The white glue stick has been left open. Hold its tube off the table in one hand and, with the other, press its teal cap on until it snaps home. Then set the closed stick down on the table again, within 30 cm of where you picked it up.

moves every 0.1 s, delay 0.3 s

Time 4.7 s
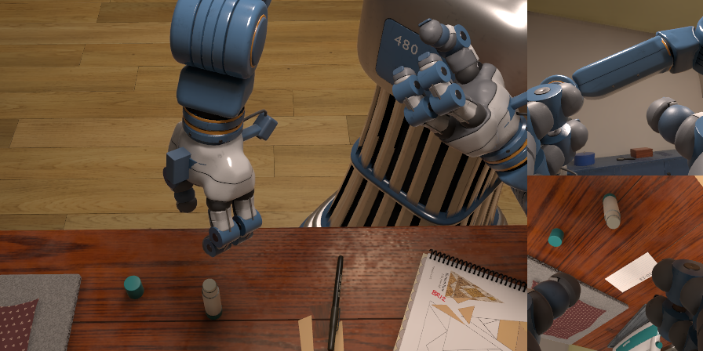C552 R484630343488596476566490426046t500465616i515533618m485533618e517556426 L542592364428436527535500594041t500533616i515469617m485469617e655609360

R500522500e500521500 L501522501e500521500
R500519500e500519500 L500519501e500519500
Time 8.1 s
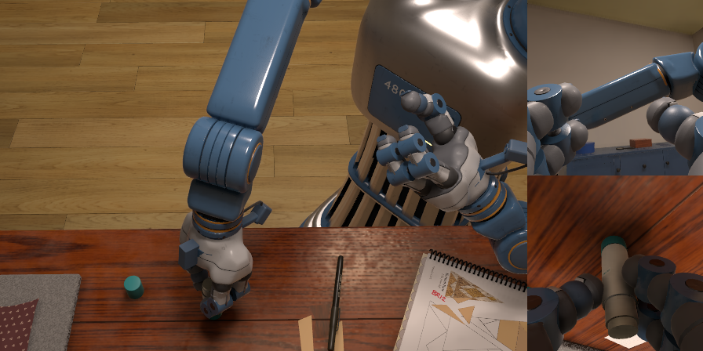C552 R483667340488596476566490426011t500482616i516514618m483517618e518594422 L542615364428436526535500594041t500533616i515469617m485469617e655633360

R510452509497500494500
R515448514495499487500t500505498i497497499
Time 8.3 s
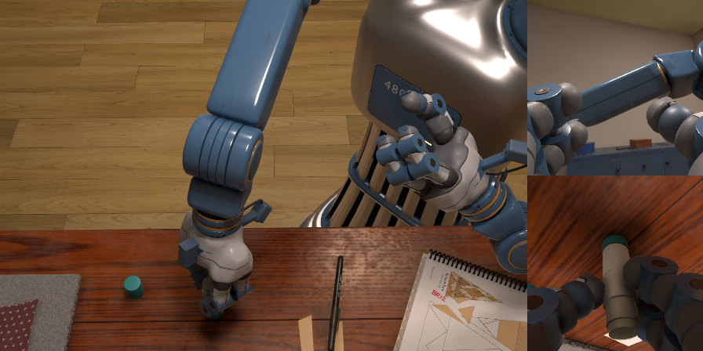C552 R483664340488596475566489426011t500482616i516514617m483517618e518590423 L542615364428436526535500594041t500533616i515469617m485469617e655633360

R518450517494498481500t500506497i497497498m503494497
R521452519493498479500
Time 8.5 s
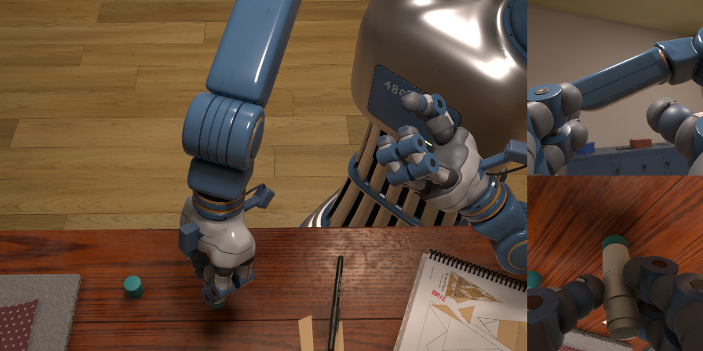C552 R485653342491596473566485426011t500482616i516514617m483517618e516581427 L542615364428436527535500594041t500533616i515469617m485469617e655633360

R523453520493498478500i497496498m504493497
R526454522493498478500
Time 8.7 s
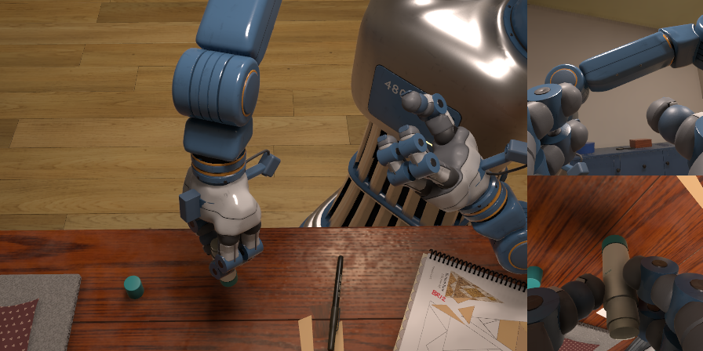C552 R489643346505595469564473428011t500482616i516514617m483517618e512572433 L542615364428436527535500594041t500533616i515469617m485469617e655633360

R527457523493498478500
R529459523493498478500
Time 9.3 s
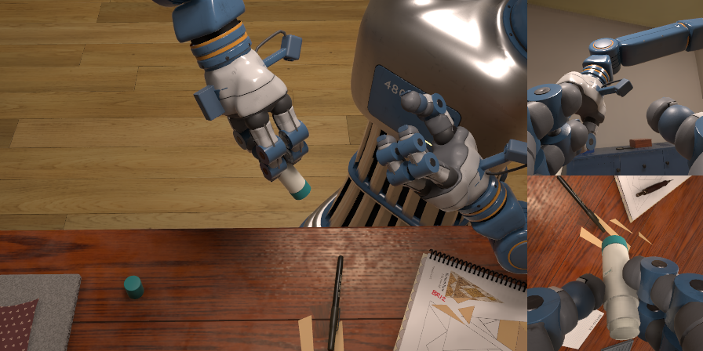C552 R506614360548577457545437437011t500483616i516514617m483517618e502558456 L542615364428436527535500594041t500533616i515469617m485469617e655633360

R531476518498499492500
R524486512499499496500i496497498m505493496
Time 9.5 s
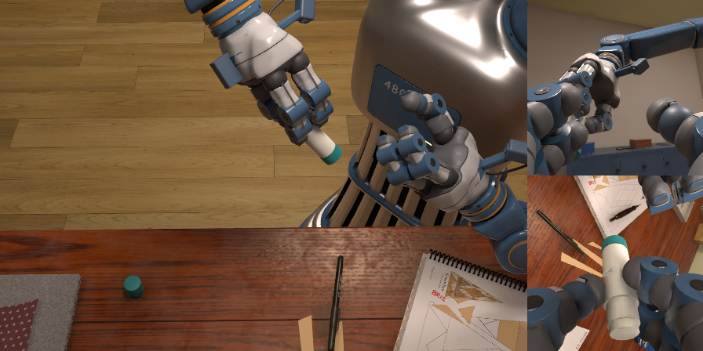C552 R513607366558569456537430439011t500483615i516514617m483517618e501554463 L542615364428436527535500594041t500533616i515469617m485469617e655633360

R516495505
R507500501
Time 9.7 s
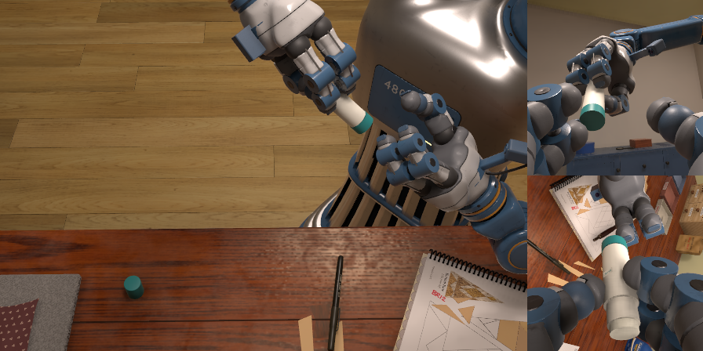C552 R520601370562564455533427441011t500483616i516514617m483517618e502551468 L542615364428436527535500594041t500533616i515469617m485469617e655633360

R502500500500500499500
hold
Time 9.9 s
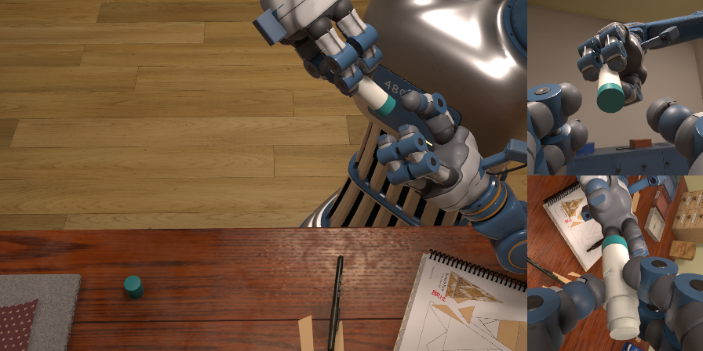C552 R523600371563564455533426441010t500483616i516514617m483516618e502549470 L542615364428436527535500594041t500533616i515469617m485469617e655633360

hold
R504503499499502502500 Lt500495500i500505500m500505500
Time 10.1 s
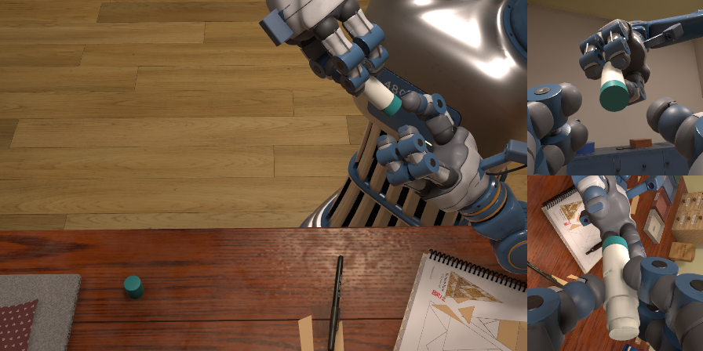C552 R524600371563563455532426441010t500483616i516514617m483516618e502549470 L542615364428436526535500594041t500533616i515469617m485469617e655633360

R509507498498503504500
R515511496498503503500i495497498m506494497 Li500505500m500505500
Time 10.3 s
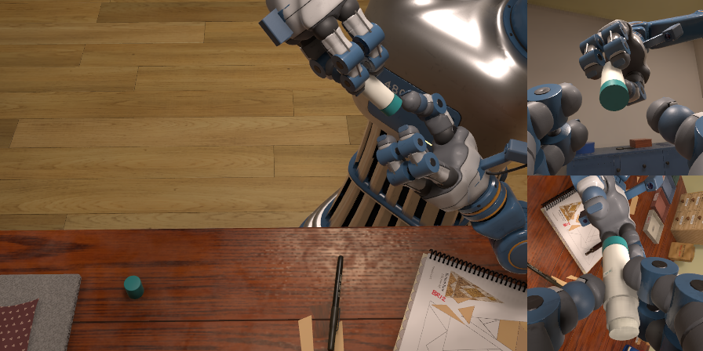C552 R524600371563563455532426441010t500483615i516514617m483516618e502549470 L542615364428436526535500594041t500533616i515469617m485469617e655633360

R517514495499502502500 Lt500495500i500505500m500505500
R515513494 Lt500495500i500505500m500505500
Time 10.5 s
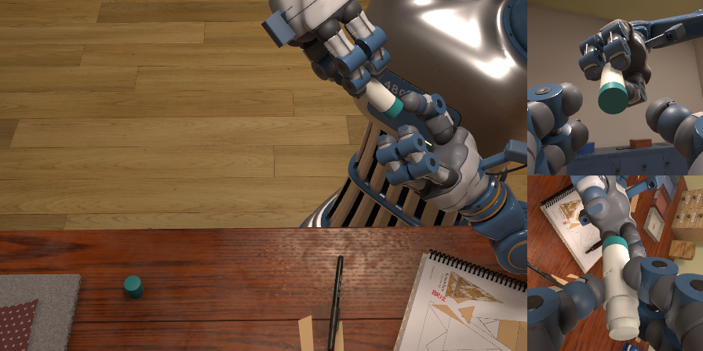C552 R526602371561564453533426441010t500483615i516514617m483516618e503548471 L542615364428436526535500594036t500530616i515471617m485471617e655633360

R512510495 Li500505500m500505500
R508507498 Lt500495500i500505500m500505500
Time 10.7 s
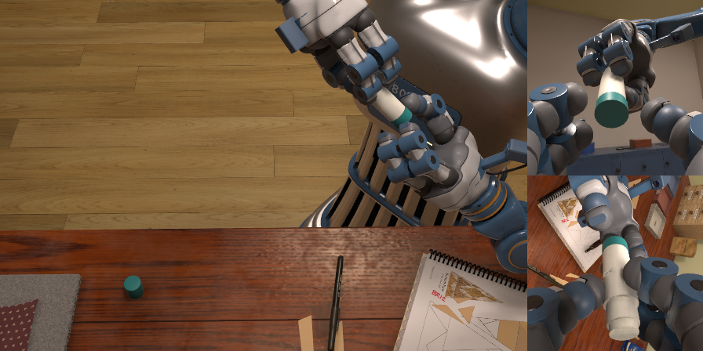C552 R529605369559565451533426442011t500483615i516514617m484516618e504548470 L542615364428436527535500594032t500528616i515474617m485474617e655633360

R505504499 Lt500495500i500505500m500505500
Lt500495500i500506500m500506500
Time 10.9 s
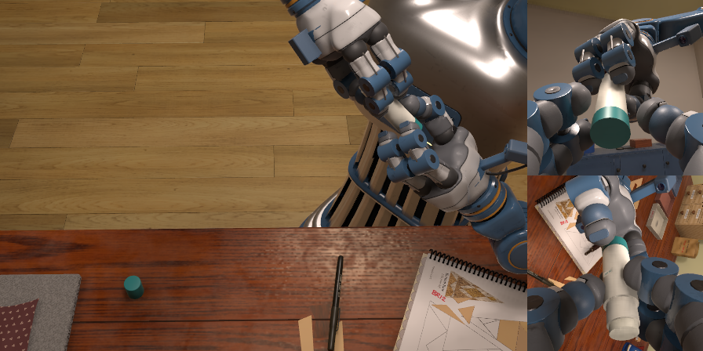C552 R532607368559565451533426442011t500483615i516514617m484516618e504548468 L542615364428436526535500594026t500525616i515476618m485476618e655633360

Lt500495500i500506500m500506500
Lt500495500i500506500m500506500
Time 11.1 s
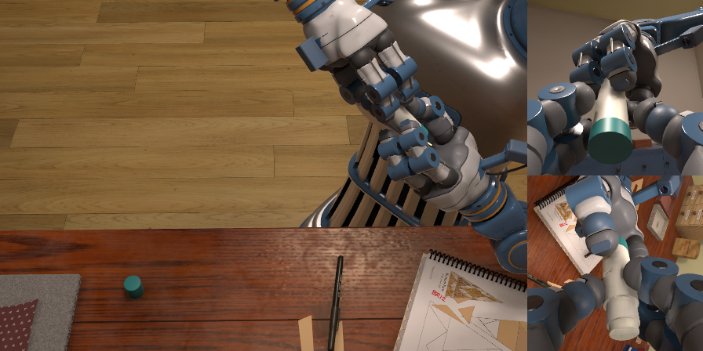C552 R533608368559565451533426442011t500483615i516514617m484516618e504548468 L542615364428436526535500594021t500523616i515479618m485479618e655633360

Li500507501m500507501
Lt500499499i500502499m500505501
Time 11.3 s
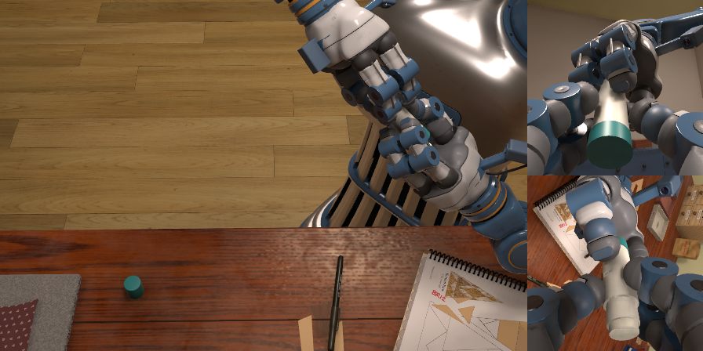C552 R533608368559565451533426441011t500483615i516514617m484516618e504549468 L542615364428436526535500594016t500520616i515482618m485482618e655633360

R501500500 Lt500497498i500503497m500503497
Lt500494496i499505495m501504495
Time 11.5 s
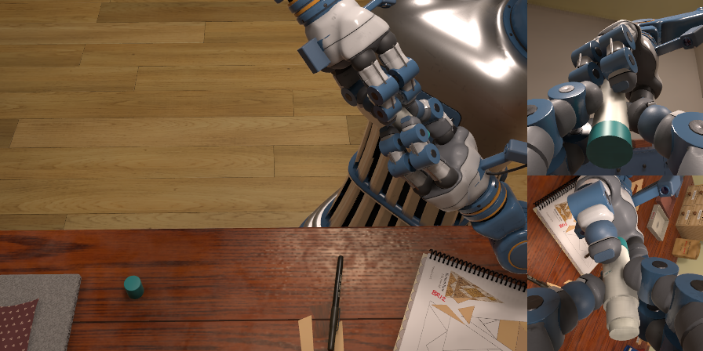C552 R533608368559565451533426441011t500483615i516514617m484516618e504548468 L542615364428436526535500594013t500519617i515483619m485484619e655633360

Lt500493496m501504495
Rt500504498i496498499m502495498
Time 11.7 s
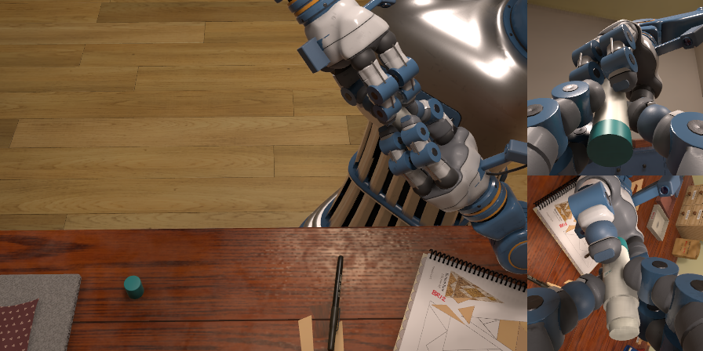C552 R533608368559565451533426442011t500483615i516514617m484516618e504548468 L542615364428436526535500594012t500519616i516484619m484485619e655633360

Rt500501499i499499499m502498499 Lt500495498i499505498m502504498
R499499501t500499500i500501500m500501500 Lm502503499
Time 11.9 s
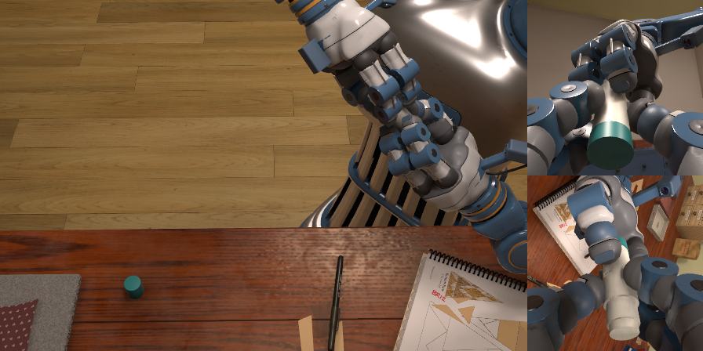C552 R534608368559565451533426441011t500483615i516514617m484517618e504549468 L542615364428436527535500594011t500518615i516484617m484485617e655633360

Rt500499500 Li498504498
Rt500498500i499502500m501502500 Lt500496499i498504498
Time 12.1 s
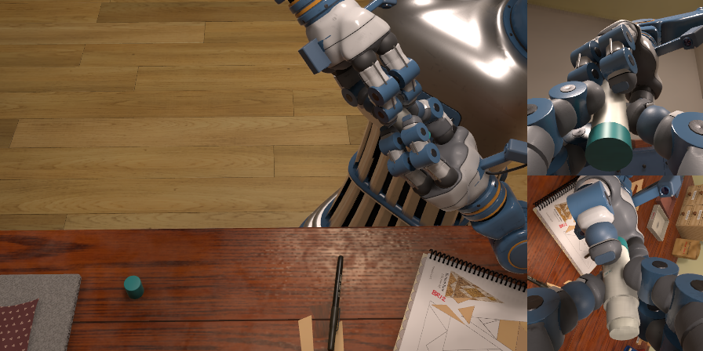C552 R534608368559565451533426442011t500482616i516515617m483517618e504549468 L542615364428436527535500594011t500518615i516484617m484485617e655633360

Rt500498500i499503500m501502500
R500499501t500494500i499508500m501506499 Lm503503498
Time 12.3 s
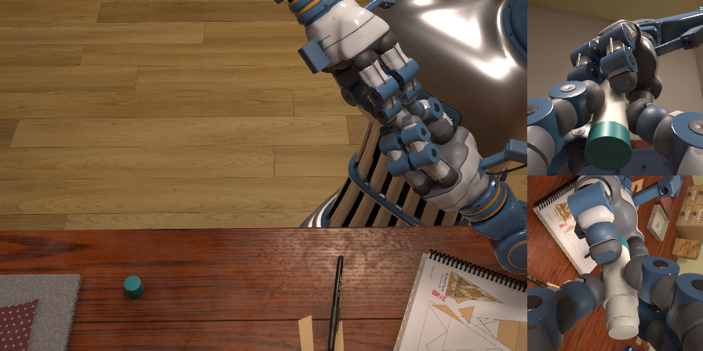C552 R533608368559565451533426442013t500481616i516515617m483518618e504549468 L542615364428436527535500594011t500518615i516484618m484485617e655633360

R498497503t500489500i499515500m502513499 Li497504498
R495493506t500485500i500516500m502519499 Lt500497498
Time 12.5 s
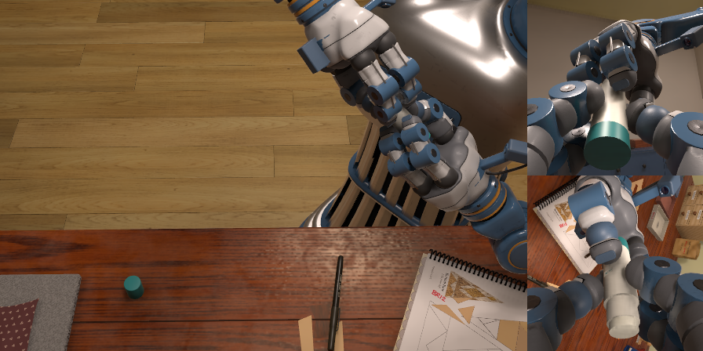C552 R533608368559565451533426442015t500480616i516516617m483519618e504549468 L542615364428436527535500594011t500518616i516484618m484485617e655633360

R489487510m501514499 Lm503503499
R483482514t500493500m500507500
